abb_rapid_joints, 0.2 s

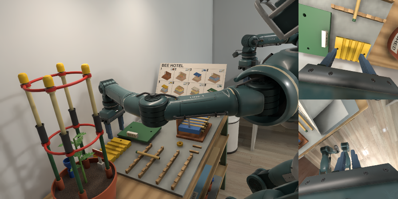R joints 118 63 -102 130 -72 91 65, 329 -228 194, 0 1 -100, 3 -100 -1, 18. L joints 87 56 -85 61 -93 92 -154, 539 473 112, 0 1 -100, -36 93 1, 69. Torso joints 301. Base. Camera -202 807 566, 75 -54 -37, -61 -78 -11
T_ROB_R: MoveAbsJ [117.8,63.2,-102.1,130.5,-71.8,91.4,64.7], vmax, fine, tool0;
T_ROB_R: g_MoveTo 17.5;
T_ROB_L: MoveAbsJ [87.4,56.4,-84.5,61.2,-93.4,92.0,-154.0], vmax, fine, tool0;
T_ROB_L: g_MoveTo 68.7;
Set_torso [301.1];
Set_base [0.0,0.0,0.0];

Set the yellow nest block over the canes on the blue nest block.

T_ROB_L: MoveAbsJ [87.5,53.6,-84.5,51.6,-94.1,91.3,-160.8], vmax, fine, tool0;
